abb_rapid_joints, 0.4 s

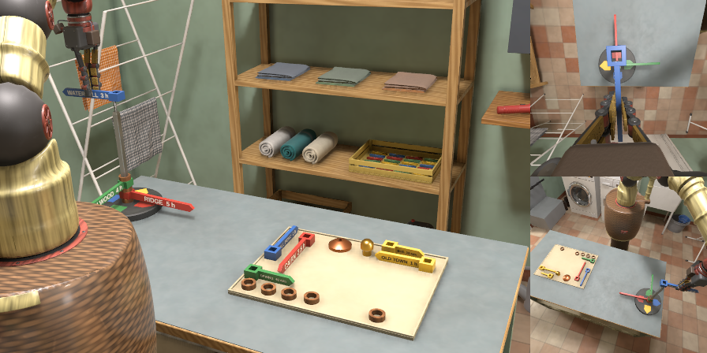R joints -17 53 12 39 0 75 122, 814 240 1172, -1 -1 -100, -97 25 1, 9. Torso joints 402. Base. Camera -784 -541 1619, 90 17 -39, 17 -99 -4
MoveAbsJ [-17.0,53.3,12.4,38.9,-0.2,75.5,121.6], vmax, fine, tool0;
g_MoveTo 8.7;
Set_torso [402.4];
Set_base [0.0,0.0,0.0];

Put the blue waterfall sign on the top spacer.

MoveAbsJ [-17.5,56.4,12.1,36.9,0.0,74.2,122.1], vmax, fine, tool0;
g_MoveTo 0.0;
Set_base [-0.1,0.0,0.0];
